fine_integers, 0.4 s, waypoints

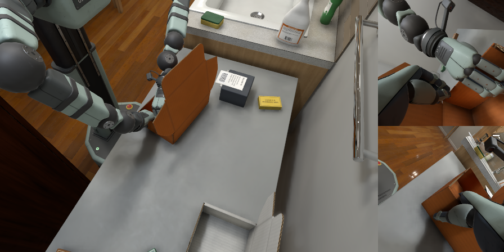R 391 -192 32, -1 0 -100, 2 100 0, 8, tips 14 46 103, 18 68 106, 3 65 105, -10 64 102. L 465 -175 103, 31 -30 -90, -9 93 -35, 0, tips 13 -38 104, 18 -46 106, 3 -41 105, -11 -42 102. Base. Camera 737 -546 773, -23 49 -84, 90 43 0
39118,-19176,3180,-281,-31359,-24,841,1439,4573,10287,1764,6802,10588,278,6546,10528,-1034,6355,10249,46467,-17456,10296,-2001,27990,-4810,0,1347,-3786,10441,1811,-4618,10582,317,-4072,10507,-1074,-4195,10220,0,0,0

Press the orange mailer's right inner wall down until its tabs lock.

39085,-19215,3197,-285,-31375,-66,0,1239,5673,9787,1775,6553,10578,301,6017,10378,-1034,6255,10249,46428,-17422,9246,-1981,27987,-4835,0,1348,-4192,10340,1711,-4238,10487,316,-3872,10507,-1074,-3795,10220,-3,-2,-3
